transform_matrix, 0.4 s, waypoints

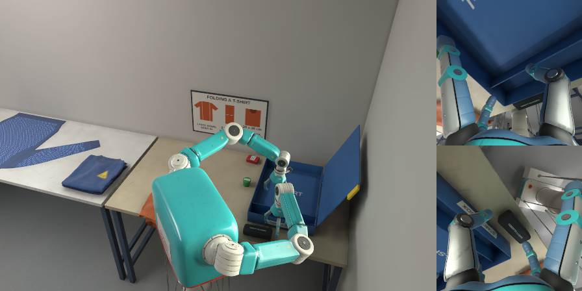R 427 -3 150, -7 4 -100, -85 52 8, 75, tips 0 -44 123, 96 0 108, 0 44 123, -94 0 111. L 538 198 153, -9 5 -99, 85 -52 -10, 74, tips 0 44 123, 96 0 109, 0 -44 123, -96 0 108. Base. Camera -301 -985 1456, 32 75 -58, 92 -40 -1
right matrix: -0.521 -0.851 -0.068 0.427 -0.854 0.519 0.043 -0.003 -0.001 0.080 -0.997 0.150; gripper: 0.075; thumb: 0.000 -0.044 0.123; index: 0.096 0.000 0.108; middle: 0.000 0.044 0.123; ring: -0.094 0.000 0.111
left matrix: 0.521 0.849 -0.087 0.538 0.853 -0.518 0.054 0.198 0.001 -0.103 -0.995 0.153; gripper: 0.074; thumb: 0.000 0.044 0.123; index: 0.096 0.000 0.109; middle: 0.000 -0.044 0.123; ring: -0.096 0.000 0.108
base: 0.000 0.000 0.000

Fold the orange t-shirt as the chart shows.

right matrix: -0.521 -0.851 -0.068 0.427 -0.854 0.519 0.044 -0.004 -0.002 0.081 -0.997 0.150; index: 0.096 0.000 0.109; middle: 0.000 0.045 0.123; ring: -0.097 0.000 0.108
left matrix: 0.522 0.848 -0.088 0.537 0.853 -0.519 0.056 0.197 0.002 -0.104 -0.995 0.154; gripper: 0.075; ring: -0.097 0.000 0.108
base: 0.009 -0.004 0.082
